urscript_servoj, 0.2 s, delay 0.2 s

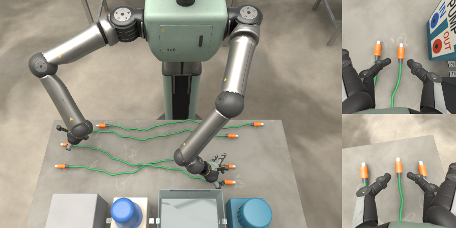R joints 81 64 -130 98 -72 -35 -42, 343 -585 81, -10 -59 -80, -99 11 5, 36, tips 0 -28 145, 23 102 129, 0 26 147, -23 101 131. L joints 83 -11 -144 59 -77 10 -21, 534 179 79, -1 61 -79, 100 -5 -6, 36, tips 0 28 145, 23 -103 129, 0 -26 147, -23 -103 129. Torso joints 894. Base. Camera 892 -46 1286, -50 -1 -86, 0 100 -1
servoj([1.4209, 1.1197, -2.2609, 1.7073, -1.2552, -0.6164, -0.7344]) # right
rq_move(183) # right
set_thumb([0.000, -0.028, 0.145]) # right
set_index([0.023, 0.102, 0.129]) # right
set_middle([0.000, 0.026, 0.147]) # right
set_ring([-0.023, 0.101, 0.131]) # right
servoj([1.4487, -0.1943, -2.5205, 1.0287, -1.3358, 0.1785, -0.3721]) # left
rq_move(183) # left
set_thumb([0.000, 0.028, 0.145]) # left
set_index([0.023, -0.103, 0.129]) # left
set_middle([0.000, -0.026, 0.147]) # left
set_ring([-0.023, -0.103, 0.129]) # left
set_torso([0.894])
set_base([0.000, 0.000, 0.0000])

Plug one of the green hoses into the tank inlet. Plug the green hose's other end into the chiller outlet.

servoj([1.2210, 1.1068, -2.1349, 1.5619, -1.1324, -0.6594, -0.8713]) # right
rq_move(187) # right
set_thumb([0.000, -0.026, 0.145]) # right
set_middle([0.000, 0.025, 0.147]) # right
set_ring([-0.023, 0.104, 0.129]) # right
servoj([1.3055, -0.1652, -2.4769, 0.8421, -1.3389, 0.0815, -0.4744]) # left
rq_move(188) # left
set_thumb([0.000, 0.026, 0.145]) # left
set_index([0.023, -0.102, 0.129]) # left
set_middle([0.000, -0.024, 0.147]) # left
set_ring([-0.023, -0.102, 0.129]) # left
set_torso([0.896])
set_base([0.000, 0.000, 0.0001])
